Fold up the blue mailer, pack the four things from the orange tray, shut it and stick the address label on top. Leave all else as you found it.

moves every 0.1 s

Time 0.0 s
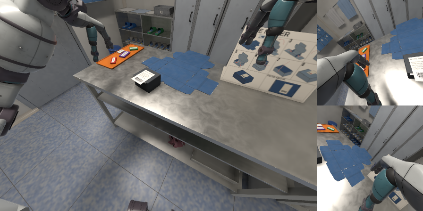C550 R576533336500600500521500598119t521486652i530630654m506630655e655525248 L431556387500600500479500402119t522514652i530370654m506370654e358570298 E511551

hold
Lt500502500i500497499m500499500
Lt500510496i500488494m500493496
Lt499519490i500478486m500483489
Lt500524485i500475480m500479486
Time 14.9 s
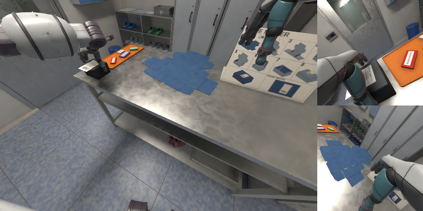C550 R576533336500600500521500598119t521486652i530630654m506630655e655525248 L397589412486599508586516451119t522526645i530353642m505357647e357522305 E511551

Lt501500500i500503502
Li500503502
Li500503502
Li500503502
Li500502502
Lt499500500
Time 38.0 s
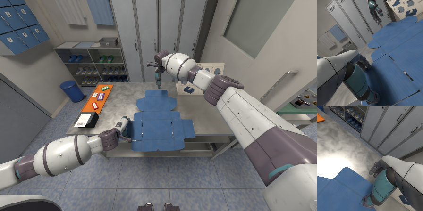C547 R502637436503595467493533594081t521507654i530609655m506608654e567570334 L442672349501597525500525403090t521497653i530387655m506387654e344597252 E500548

hold
hold
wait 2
Lm500501500
Lt500501500
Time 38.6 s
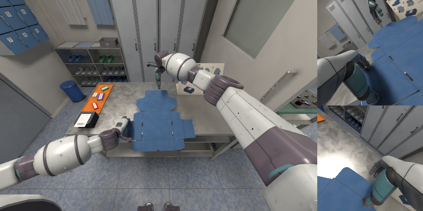C547 R502637436503594467493533594081t521507654i530609655m506608654e567570334 L442672349501597524500524403090t521497653i530387655m506386654e344597252 E500548

R500499500
Lt500502500
R500499500
hold
hold
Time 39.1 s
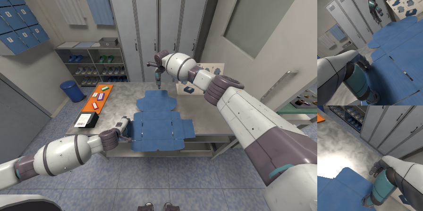C547 R502637436503595467493533594081t521507654i530609655m506608654e567570334 L442672349501597525500525403090t521497653i530387655m506386654e344597252 E500548

Lm501501500
R499507502
R497522505499500500500
R496534506498500500500
R497535504
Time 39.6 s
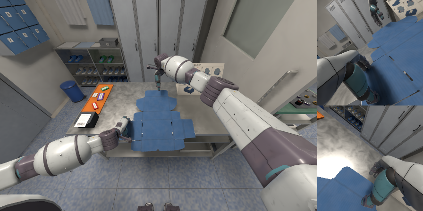C547 R501645437502594466493534594081t521507654i530609655m506608654e562573334 L442672350501597525500525403089t521497653i530387655m506387654e344597252 E500548

R499531501 Lt500503500m500501501
R500527498
R500520494
R500511489 Lt500503499m499501500
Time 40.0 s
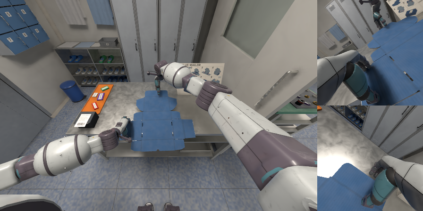C547 R501656436502594465493535594081t521507654i530609655m506608654e559577333 L442672349501597525500525403089t521497654i530387655m506387655e344597252 E500548

R501504485
R501500485 Lm499500500
R500500487e513507495
Re505505497
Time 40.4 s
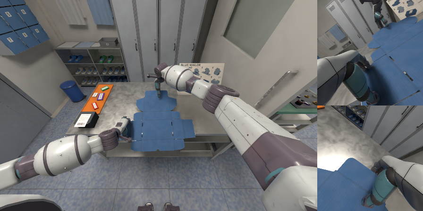C547 R501657430503594466493534594081t521507654i530609655m506608654e567580331 L442672350501597525500525403090t521497653i530387655m506388655e344597252 E500548

Ri500499500
hold
Rt500501499 Lm500499499
R500500500 L499505501499500500500t501502500
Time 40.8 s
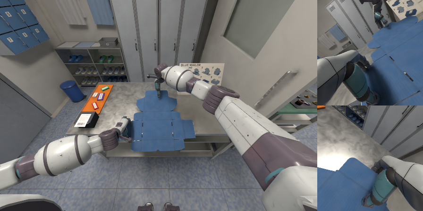C547 R501657430502594466493534594081t521508654i530608655m506608654e567581331 L442672350501597525500525403090t521498653i530387655m506388655e344597252 E500548

R500500498 L499507503494500500500t501501501
R500501497 L500508504490499500500m500499500
R500502498 L500510504489499500500m500499501
R500502498 L500511504488499500500
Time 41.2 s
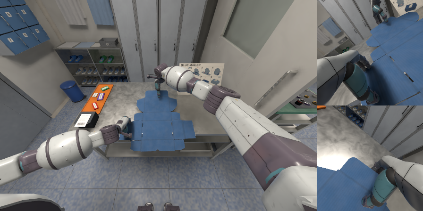C547 R501657429502594466493534594080t521508653i530609655m506608654e568581331 L442673351500599513501513401090t520498653i530387655m506387654e345597257 E500548

R500501497i500498500 L499513504488499500500m500498501
L500513503491500500500
R499500499 Lt503501500
L499511499499500500500
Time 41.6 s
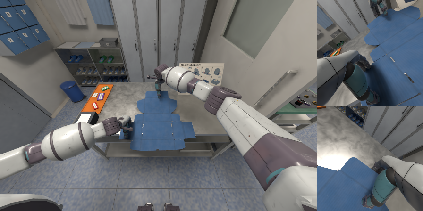C547 R501657428502594466493534594080t521508653i529609655m506608654e569581330 L442674352500600500501500400091t520499653i530387654m506388654e347596262 E500548

R499499500500499500500i501498500 Lt503499500m500496502
R499500501 Lt503499500
Ri501497500 Lm500496502
R499494499501499500500 L499510499m500495502
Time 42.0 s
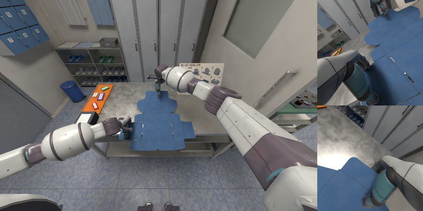C547 R502657428503594466493534594080t521508653i530609654m506608654e569582330 L442674352500600501501501400091t520499653i530387654m506388654e347596262 E500548

R500481494503498500500 Lt504498501
R501471490504497500500
R502468486504496501500 Lt504497501m499494502
R502469483504496501500
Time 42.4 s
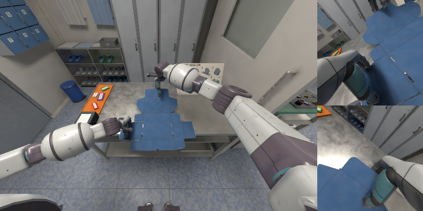C547 R502647424504596472489529595080t521508653i530608654m506608654e580579329 L442674352500600501500501400091t521498653i530387654m506388654e347596262 E500548

R502467479505496501500 Lm499493502
R503464473507495501500e538495490 Lt504497500
R505461465508495502500i499499500
R508462458508494503500
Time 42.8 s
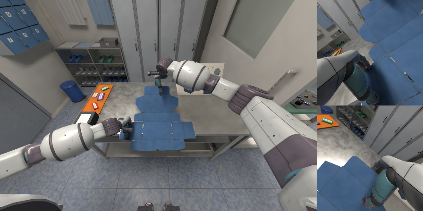C547 R503631412504598483482517597080t521508653i530608654m506608654e596576324 L442674351500600501500501400090t521498653i530387654m506388655e347596261 E500548

R510465453509493503500 Lm499492501
R513471451508492502500
R515476449505488502500 Lt504497500
R516480449503484502500
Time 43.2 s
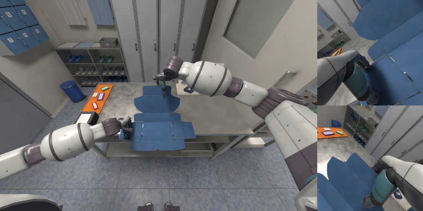C547 R508617391502600497469503595080t521508653i529608654m506608654e616573314 L442674351500600501500501400090t521498653i530387654m506387654e347596261 E500548

R518485448502482502500
R515490457500485501500 Lt504497501
R508496478499492501500i500499501 Lm499492501
Lt504497501
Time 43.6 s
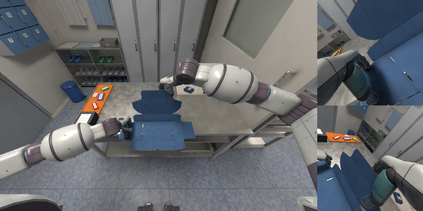C547 R513612373500600502451499587080t521508653i529608655m506608654e630570304 L442674352500600501500501400090t521497653i530387654m506387654e346596262 E500548

hold
Ri501498500
hold
hold
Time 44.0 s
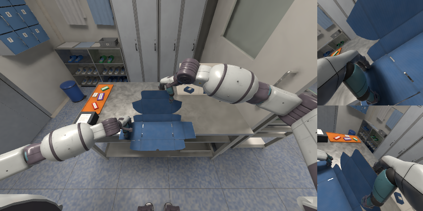C547 R513612373500600500451500587080t521508653i530608655m506608654e630570304 L442674351500600501500501400090t521497653i530387654m506387654e347596261 E500548

R500502503
hold
hold
Lm498492502
Ri500500499
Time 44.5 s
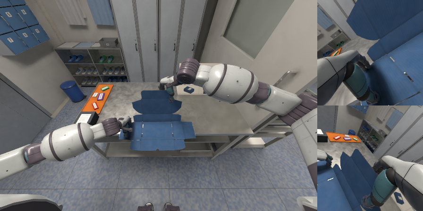C547 R513612373500600500451500587080t521508653i530608655m506608654e630570304 L442674351500600501500501400090t521497653i530387654m506387654e347596262 E500548

R500502499500499500500
R507501480498493502500
R515500457496486505500 Lm499491501
R521503443495481506500 L499511500
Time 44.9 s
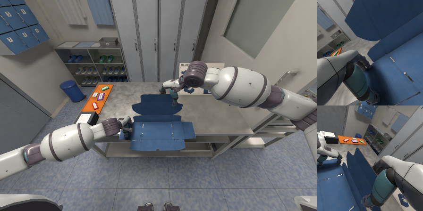C547 R517612361496600497439500579080t521508653i530609654m506608654e637569297 L442674351500600501500501400090t522498653i530387654m506388655e347596261 E500548

R521509440494479506500 Lm499490501
R519516443492479507500i499498501 Lt503497501
R516521448491481506500
R510517466494488504500
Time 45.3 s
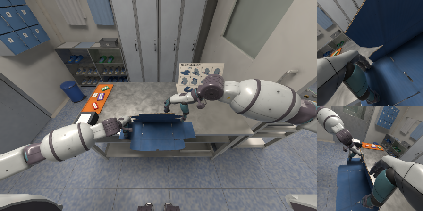C547 R523618337490599487420500559080t521508653i529608655m506608654e650568279 L442674351500600501500501400089t522497654i530387654m506387655e347596262 E500548

R504509485496495502500
R500505495497498501500
R499504498i501499500 Lt503499500
R500504498498499500500
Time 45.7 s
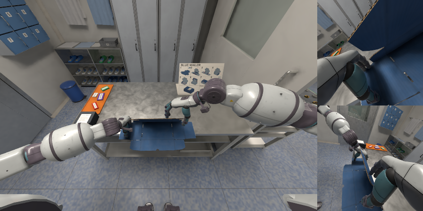C547 R524620334489598485418500557079t521508653i529607655m506608654e652568276 L442674351500600501500501400090t521497654i530387654m506387655e347596262 E500548

R501504497498498500500
R501505497
R500505498499499501500
R500504498499499501500
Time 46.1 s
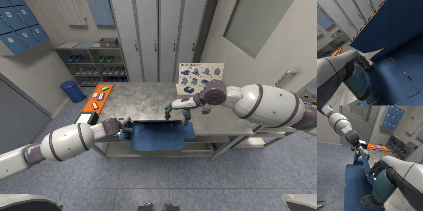C547 R524621332488598483417500555080t521508653i530608655m506608654e653568275 L442674351500600501500501400090t521497653i530387654m506387655e347596262 E500548

R500504498499499500500 Lt503499500m499490501
R500504498499499500500
R500504497499499500500
R500504497499499500500e502495499
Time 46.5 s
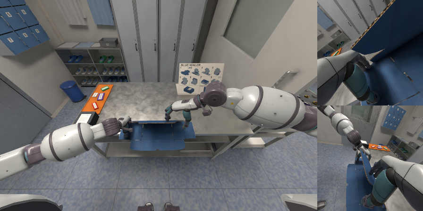C547 R524623330489598482416500554080t521508653i530608655m506608654e653569274 L442674351500600501500501400090t521497653i530387654m506387655e347596262 E500548

R500504498499498500500i500500499e502494499
R499503498e501491502
R496504497499498501500e501480508
R495504497499497501500e501468512
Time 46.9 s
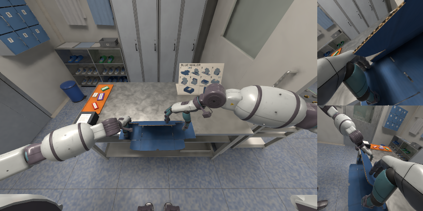C547 R523624328488597481414500552080t521508653i530608654m506608654e653564275 L442674352500600501500501400090t521497653i530387654m506386655e347596262 E500548

R499503498i500501501e501461512
R503504499e501459509 Lm500491501
R505505499e500464507
R502502500499500500500e498469507
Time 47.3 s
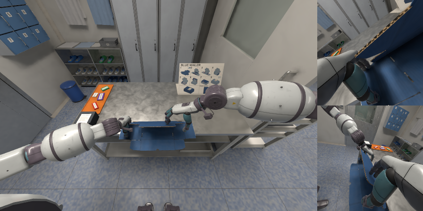C547 R525625327488597480414499551081t521508653i530610655m506608654e654547279 L442674352500600501501501400091t522497653i530387654m506386654e347596262 E500548

R499502499i500498500e496474509
R499502500e495475509
R501502501e495474508
R503501502e497479505 Lt502499501
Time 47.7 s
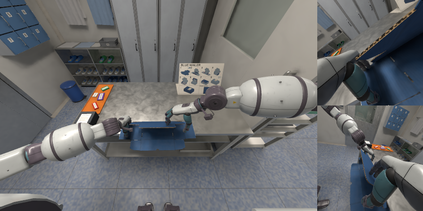C547 R525626326488597480414500551080t521508653i530609655m506608654e653536283 L442674352500600501501501400091t522497653i530387654m506386654e347596262 E500548

Lm499492501
hold
hold
hold
Ri500498500 Lt501499500i500502500m500498500
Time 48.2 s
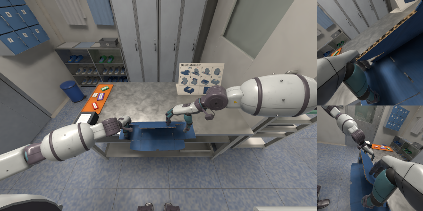C547 R525625326488597479414500551080t521508653i530608655m506608654e652534283 L442674351500600501501501400090t521497654i530387654m506386654e347596262 E500548

R499501500500501500500 Lt500495500i500504500m500502500
R498505493499509500500 Lt500491500i500507500m500503500
R496509484498517500500e509521485 Li500504501m500503501
R495512479498520501500e511531481 Lt500492501i500502501
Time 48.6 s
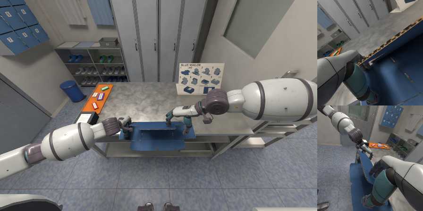C547 R524627322485597480421501561079t521508653i530607655m506608654e654537280 L442674352500600500501500400089t521498653i530390654m506387654e347596261 E500548

R496516477498519502500i501500500e510530482 Lt500494501i500501501m500501501
R498526474497512503500e508527484 Lt500497500i500499500
R500536471497505504500i500501500e506525485 Lm500501500
R501543471497501504500i500501500 Lt501499500
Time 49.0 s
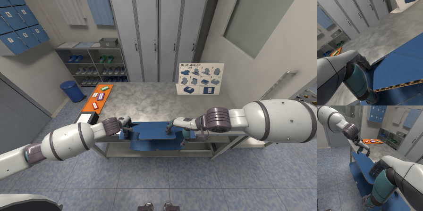C547 R523637311477595479433500575079t521508653i530607655m506608654e657549273 L442674352500600500501500400088t521496653i530389655m506387654e347596262 E500548

R501539476
R501507496500500500500m500499500 Li500499500m500500501
R502471518502500498500 Lt501499500
R503453534503500496500 Li500498500
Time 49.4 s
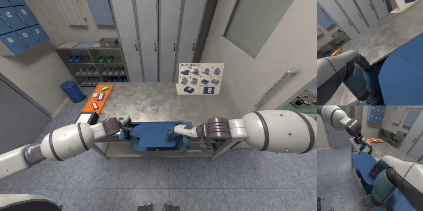C547 R523640309476595480434499575080t521508653i530608655m506609654e658551271 L442674352500600500501500400088t521496653i530389655m506387654e347596262 E500548

R503455538503500495500m500499500e496468512
R506459541504500494500 L499511499
R510464540504500494500
R523475531503500496500 Lt500499501
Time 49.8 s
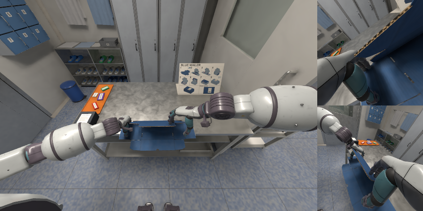C547 R527623325484598485434500575080t521508653i530608655m506608654e657539275 L442674352500600501501501400088t521497653i530389655m506387654e347596262 E500548

R535485521502499498500
R543490515501500499500 Lt500499500
R546492511502501499500
R547495501503503502500 Lt501498500i500499500
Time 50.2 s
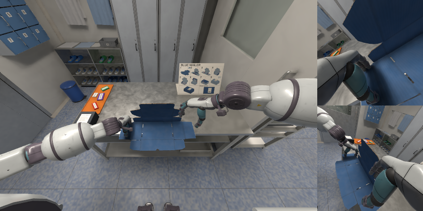C547 R544617332486598488434499575080t521508653i530608655m506608654e663537260 L442674352500600500501500400088t521497653i530389655m506387654e347596262 E500548

R549497491504505505500 L499513498
R551499484505506507500 L499522498t501499501
R547501483506507507500 L499529498499499500500
R528502490 L499522497
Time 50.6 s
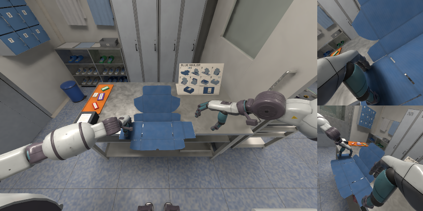C547 R565616327476597498441487580080t521508653i530608655m506608654e669541229 L442674354501600501501501400088t520498653i529390655m505389654e347597263 E500548

R508502500 L498513497e500502500
L498511500
Lt502498500i500503500m500503501
R499499500500500500500 L499511498t501493500i500503500
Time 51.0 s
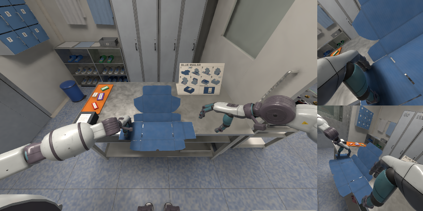C547 R567616324476597499442487580080t521508653i530608655m506608654e670541222 L442674351501600500501500400088t520498654i530390655m506389654e347596261 E500548

Lt501493500i500501500
Lt501495500i500501500
Lt501498500i500499500m500501500
R497500503498501501500
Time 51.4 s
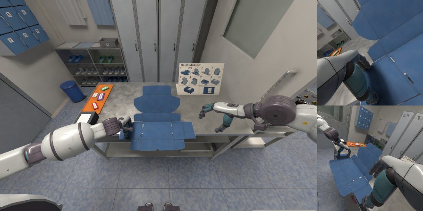C547 R567616324476597499442486580080t521508653i530608655m506608654e670541223 L442674352500600500501500400088t520497653i530390655m505387654e347596262 E500548

R495499501497502503500 Lt501498501i500498500
R493498500496504505500 Lt501499501
R490498500495505507500 Lm500500501
R488497500493506508500
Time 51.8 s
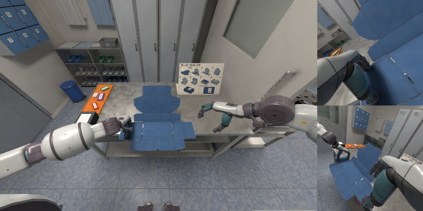C547 R564615324469595495447487584080t521508653i530608655m506608654e670541224 L442674352501600500502500400087t520496654i530390655m505387654e347596262 E500548

R486496500491507509500 Lt501500500
R484494501490508511500
R482492501489509513500 Li500498500
R481491501487510514500
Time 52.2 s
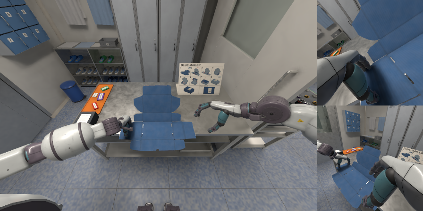C547 R557611323453587487459492591080t521508653i530608655m506608654e670541227 L442674352500600500502500400088t520497653i530390655m505388654e347596262 E500548

R479490501485511516500
R478489502484513517500
R478488503482513518500
R478486505480514519500
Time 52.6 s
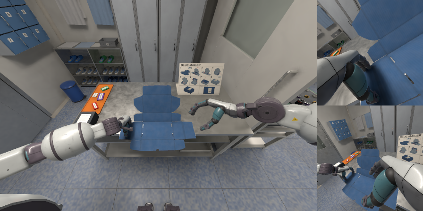C547 R547606323430568479477506597080t521508653i530608655m506608654e669541231 L442674352500600500502500400088t520497653i530389655m506387654e347596262 E500548

R478485507478515519500
R479485508477515520500
R479484509475516522500
R481484511473516522500e498505512
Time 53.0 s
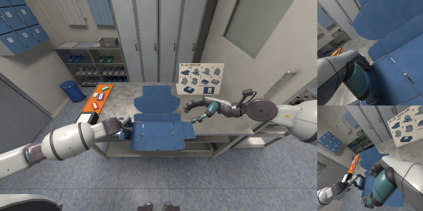C547 R537597326409535479492535594080t521508653i530608655m506608654e669542237 L442674352500600500502500400088t520497653i530389655m506387654e347596262 E500548

R482485513472516522500e497508513
R484487515470517523500e497508513
R486489517468517524500e497509513
R488491519467517524500e497510513
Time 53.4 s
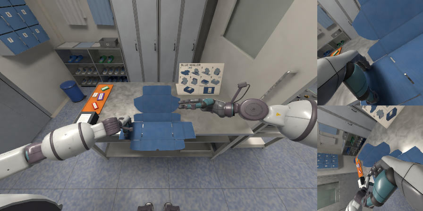C547 R530589333400495496494570571080t521508653i530608655m506608654e668545242 L442674352500600500502500400088t520497653i530389655m506387654e347596262 E500548

R490493520466517524500
R491496520465517524500
R493501520464516524500
R494505520463516525500
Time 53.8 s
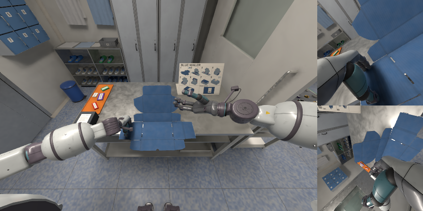C547 R527586343411466531476592532080t521508653i530608655m506608654e666549249 L442674352500600500502500400088t520497653i530389655m506387654e347596262 E500548

R496508519462516525500
R496512517462516524500
R496515515462515524500
R496518513462515524500e495515510
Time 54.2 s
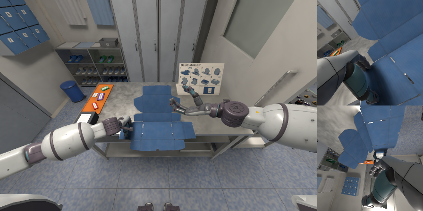C547 R527590351437465569444582490080t521508653i530608655m506608654e664556254 L442674352500600500502500400088t520497653i530389655m506387654e347596262 E500548

R497521510462515524500e494514510
R496522508462514524500e494515509
R494525505462514524500e494516508
R494526502463514523500e494516507
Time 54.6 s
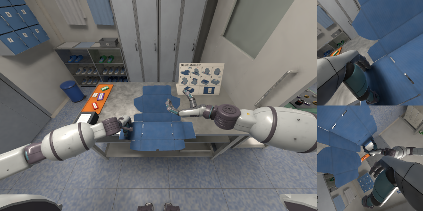C547 R527600356463493593415543470080t521508653i530608655m506608654e662562257 L442674352500600500502500400088t520497653i530389655m506387654e347596262 E500548

R493526499464514523500e494517505
R493526496465513522500
R491523494467513521500
R491524493467512520500
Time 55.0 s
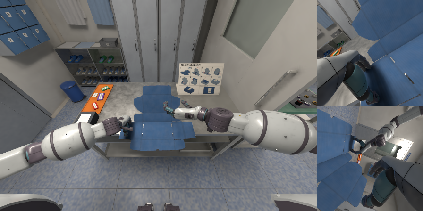C547 R524613354478532592402497478080t521508653i530608655m506608654e659570259 L442674352500600500502500400088t520497653i530389655m506388654e347596262 E500548

R490522492469512519500
R490520491471512518500e495514503
R490519489472511517500e495513502
R490517490474511516500e495513501
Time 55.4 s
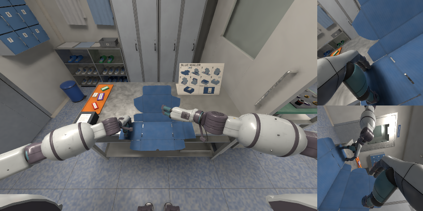C547 R520623349480564574406465504080t521508653i530608655m506608654e657576260 L442674352500600500502500400088t520497653i530389655m506388654e347596262 E500548

R491514490475510514500e495513500
R491513490477509513500e495512499
R491512491479509512500e495511500
R492510492482509511500
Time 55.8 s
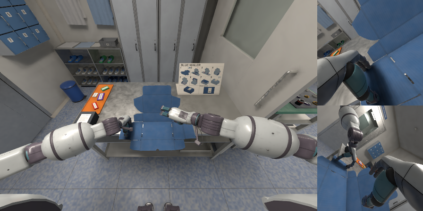C547 R516629344474581553418453532080t521508653i530608655m506608654e654581261 L442674352500600500502500400088t520497653i530389655m506388654e347596262 E500548

R493509492483507509500
R493507493486506508500
R494505495488506507500
R495506495490505505500
